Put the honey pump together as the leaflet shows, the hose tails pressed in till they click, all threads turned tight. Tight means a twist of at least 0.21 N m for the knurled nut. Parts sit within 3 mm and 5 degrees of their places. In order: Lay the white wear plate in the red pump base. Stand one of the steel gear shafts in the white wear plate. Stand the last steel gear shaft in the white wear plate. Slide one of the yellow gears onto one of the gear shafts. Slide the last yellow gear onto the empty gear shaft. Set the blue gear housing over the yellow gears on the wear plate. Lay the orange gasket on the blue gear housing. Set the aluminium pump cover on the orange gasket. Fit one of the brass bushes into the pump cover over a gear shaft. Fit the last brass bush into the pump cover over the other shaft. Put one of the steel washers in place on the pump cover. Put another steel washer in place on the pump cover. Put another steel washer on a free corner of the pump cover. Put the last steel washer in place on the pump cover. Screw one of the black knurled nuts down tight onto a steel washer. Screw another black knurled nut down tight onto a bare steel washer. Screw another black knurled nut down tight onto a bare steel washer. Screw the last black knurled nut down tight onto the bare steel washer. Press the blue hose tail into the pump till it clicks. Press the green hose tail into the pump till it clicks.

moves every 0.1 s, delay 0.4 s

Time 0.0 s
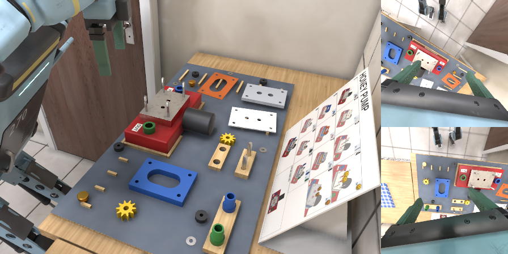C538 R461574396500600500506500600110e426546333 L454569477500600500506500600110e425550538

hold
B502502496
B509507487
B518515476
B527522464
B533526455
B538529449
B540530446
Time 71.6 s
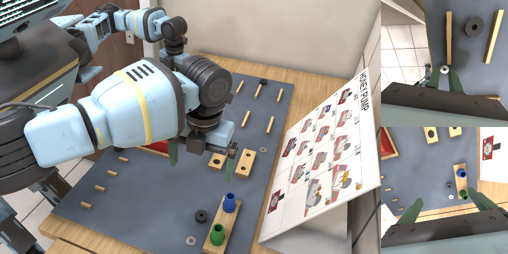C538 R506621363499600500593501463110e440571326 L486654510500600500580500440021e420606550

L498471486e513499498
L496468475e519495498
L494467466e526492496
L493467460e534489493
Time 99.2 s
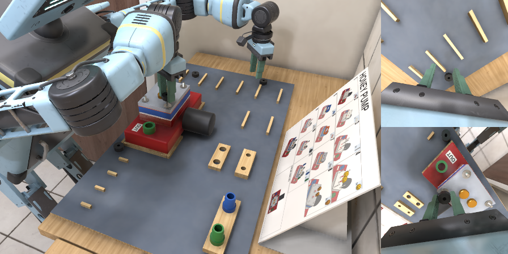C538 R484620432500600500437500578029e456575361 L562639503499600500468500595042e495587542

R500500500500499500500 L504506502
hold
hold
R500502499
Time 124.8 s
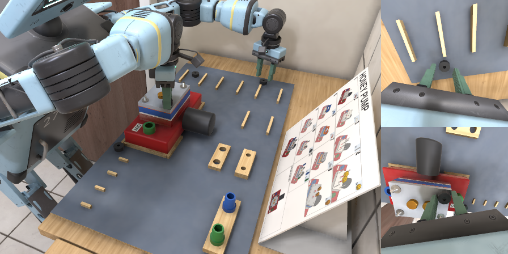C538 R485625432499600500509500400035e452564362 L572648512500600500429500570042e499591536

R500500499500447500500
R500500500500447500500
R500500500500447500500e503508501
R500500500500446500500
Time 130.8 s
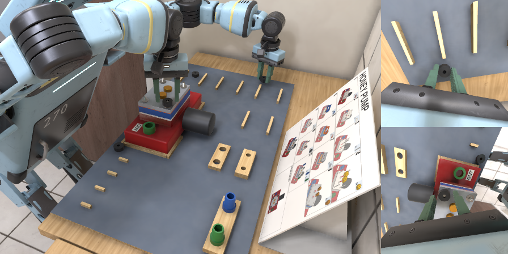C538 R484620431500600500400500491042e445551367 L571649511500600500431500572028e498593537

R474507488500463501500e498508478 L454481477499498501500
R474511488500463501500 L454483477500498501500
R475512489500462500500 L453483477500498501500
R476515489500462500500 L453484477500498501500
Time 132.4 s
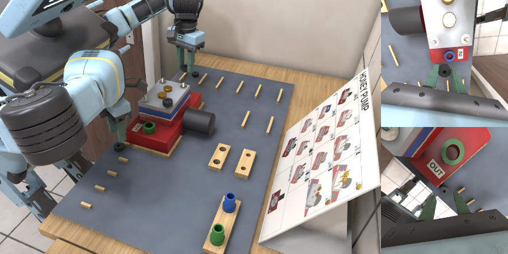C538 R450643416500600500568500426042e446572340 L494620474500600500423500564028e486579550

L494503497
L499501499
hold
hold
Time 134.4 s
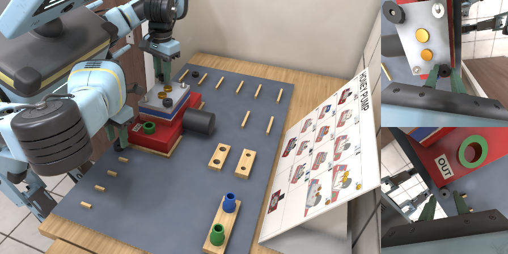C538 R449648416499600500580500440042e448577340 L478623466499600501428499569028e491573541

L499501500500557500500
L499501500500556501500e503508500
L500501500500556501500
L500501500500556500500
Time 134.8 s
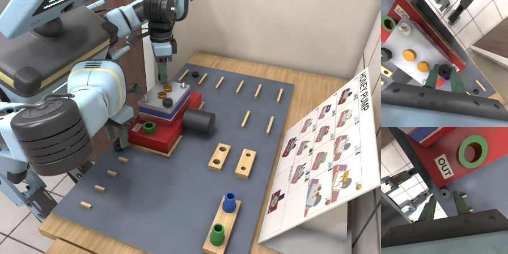C538 R449647416499600500580500440042e448577340 L478624466500600501490499599028e492575541

L500501500500556500500e502505499
L500501500500556501500
L500501500500556501500
L500501500500556500500
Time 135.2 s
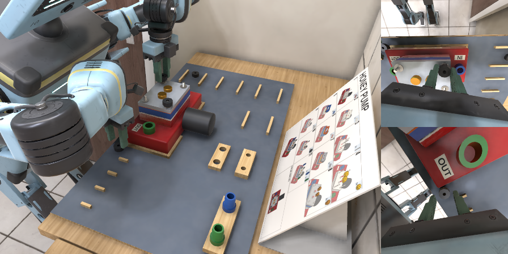C538 R449648416499600500580500440042e448577340 L478624466500600500567500574028e494579540

L500501500500556500500e503508498
L500501500500556500500
L500501500500555500500
L500501500500555500500e502506498
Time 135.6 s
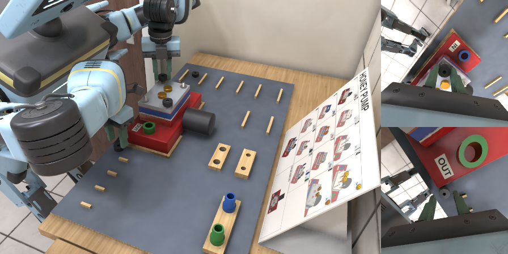C538 R449648416499600500580500440042e448577340 L478624466500600500600500500028e495582540

Re499496500 L500501500500555500500
L500501500500556500500
L500500500500556500500
L500500500500555500500
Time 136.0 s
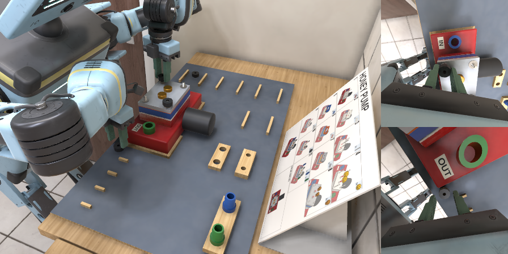C538 R449648416499600500580500440042e448577340 L478624466500600500567500426028e496586539

L500500500500555500500e503508495
L500500500500556500500
L499500500500556500500e502505496
L499500500500555500500
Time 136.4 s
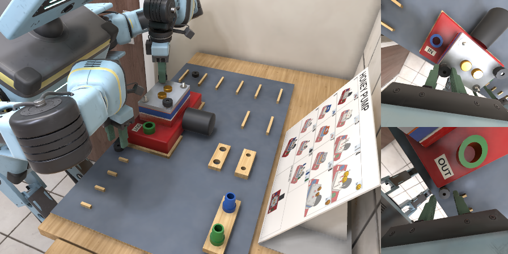C538 R449648416499600500580500440042e448576340 L478624466499600500489500401028e497589538

L499500500500555500500
L499500500500552500500
L499500500500532500500
L499500500500511500500
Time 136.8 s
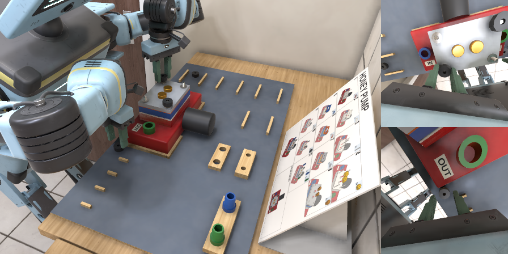C538 R449647416499600500580500440042e448576340 L478624466499600500419500441028e499592536

hold
hold
L499500500500492500510e499496502
L499500500500481500507e497489505
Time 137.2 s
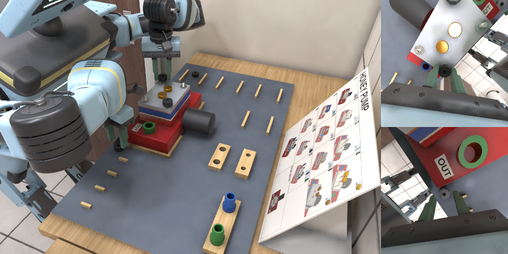C538 R449648416499600500580500440042e448576340 L478624466500600500400500497028e500596534

L500500500500465500500e494482508
L501499500500451500500
L501500500500445499500
L500501500500444500500e497491503
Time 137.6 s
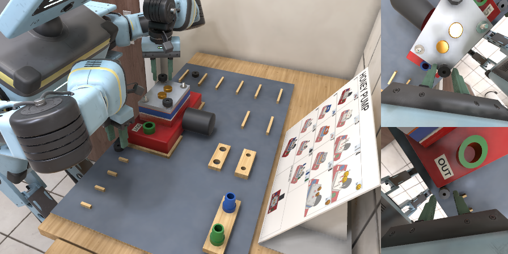C538 R449648416499600500580500440042e448576340 L478624466500600500401500489038e500595534

L500500499500444500500
L500499500500444500500
L500500500500444500500e496491505
L500500500500444500500
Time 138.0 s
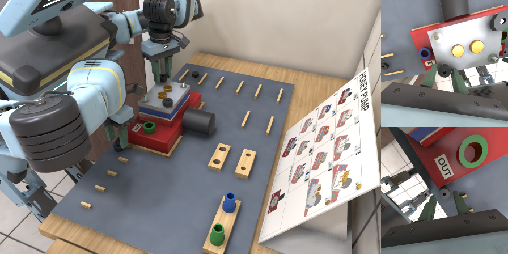C538 R449648416499600500580500440042e448576341 L478624466500600501433500426035e498590537

L500499500500444500500
L500499500500444500500
L500500500500444500500e496490503
R500500500 L500501500500445500500
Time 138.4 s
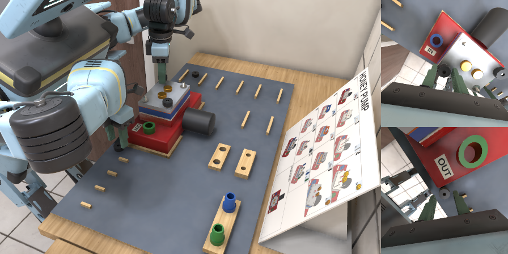C538 R449648416499600500580500440042e448576340 L478624466499600500511500401035e497586538

L500500500500445500500
L500500500500444500500
L500500500500444500500e496491501
L500500500500444500500
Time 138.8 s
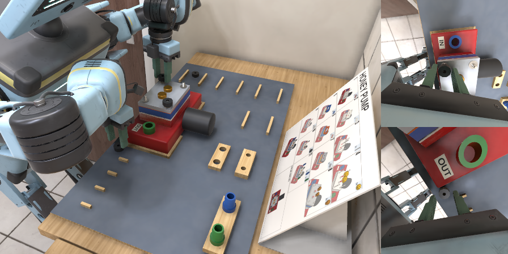C538 R449647416499600500580500440042e448576340 L478624466500600500582500442035e495583539

L500500500500444500500
L500500500500445500500
L500500500500446500500
L500500500500448500500
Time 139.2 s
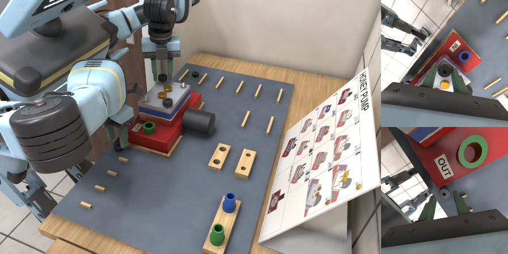C538 R449648416499600500580500440042e448576340 L478624466500600500597500522035e494579540

L500500500500448500500
L500499500500446500500e496491501
L500500500500444500500
L500500500500444500500
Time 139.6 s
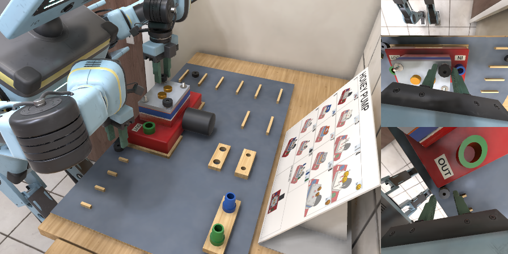C538 R449647416499600500580500440042e448576340 L478624466500600500550500587035e493577541

L500500500500444500500e496492502
L500500500500446500500
L500500500500463500500
hold
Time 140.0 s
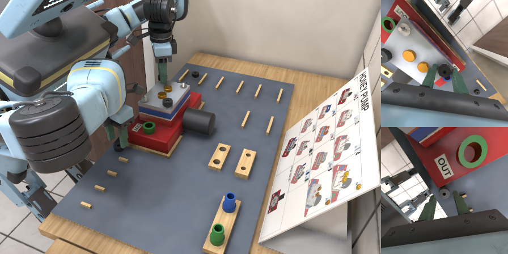C538 R449647416499600500580500440042e448576340 L478624466500600501470499595035e492574541

hold
L500499500500500499500
hold
L500500500500500500500
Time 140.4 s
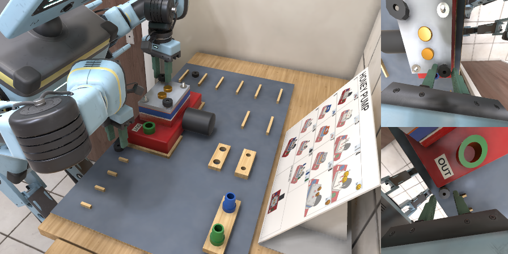C538 R449647416499600500580500440042e448576340 L478624466499600501419499558035e490571541

L500501500500501500486
L500500500500507500500
L500500500500516500500
L500500500500531500500
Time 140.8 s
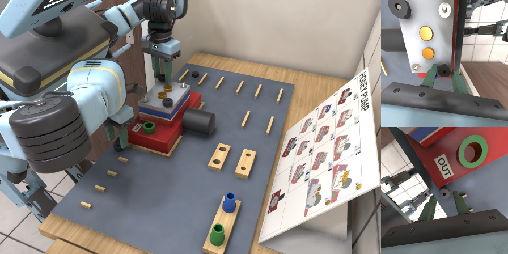C538 R449647416499600500580500440042e448576340 L478624466500600501419500558035e490571541

L500500500500546501500e502505500
L500500500500554501500
L500500500500555500500
L500500500500556500500e503506499
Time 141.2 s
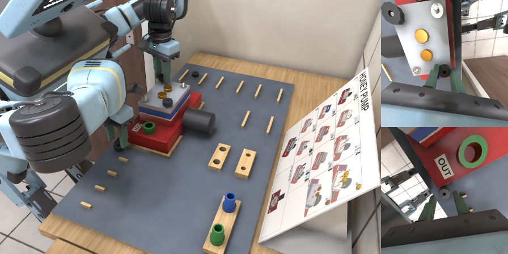C538 R449647416499600500580500440042e448576340 L478624466500600501430500571027e491572541

L500500500500556500500
L500500499500556500500
L500500499500556500500
L500500499500556500500e503506499
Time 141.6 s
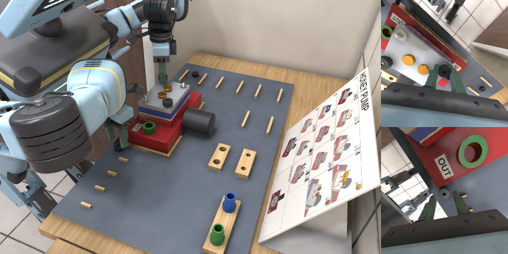C538 R449647416499600500580500440042e448576340 L478624466500600500503500600027e492575541

L500500499500556500500
L500500499500555500500
L500500499500555500500e503506499
L500500499500556500500
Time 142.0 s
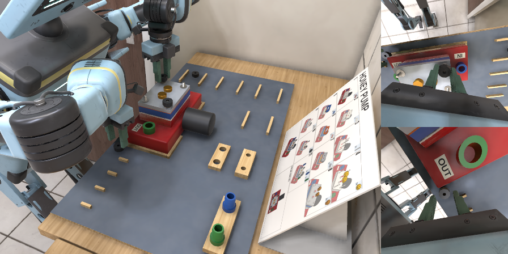C538 R449647416499600500580500440042e448576340 L478624466500600500577500564027e494579540

L500500499500556500500
L500500500500556500500e502506498
L499500500500556500500
L499500500500556500500
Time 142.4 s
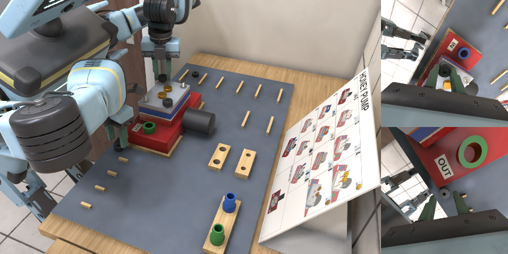C538 R449647416499600500580500440042e448576340 L478624466500600500599500486027e495581540

L499500500500556500500
L499500500500556500500e502506498
L499500500500556500500
L499500500500556500500
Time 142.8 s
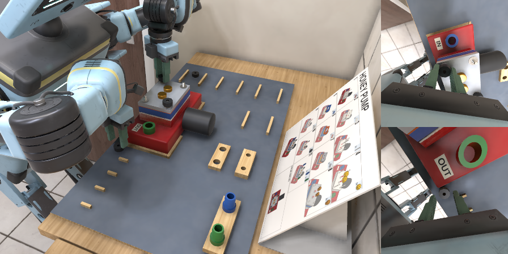C538 R449647416499600500580500440042e448576340 L478624466500600500555500417027e496584539

L499500500501556500500e504508496
L499500500500556500500
L499500500500555500500
L499500500500556500500e503508496
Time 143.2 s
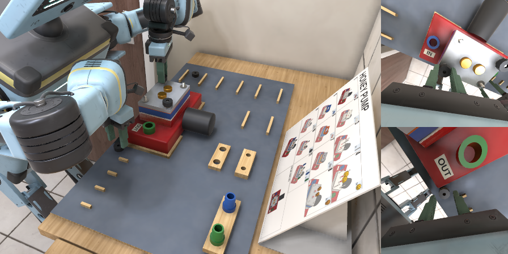C538 R449648416499600500580500440042e448576340 L478624466500600500474500403027e497588538

L499500500500554500500
L499500500500537500500
L499500500500515500500
hold
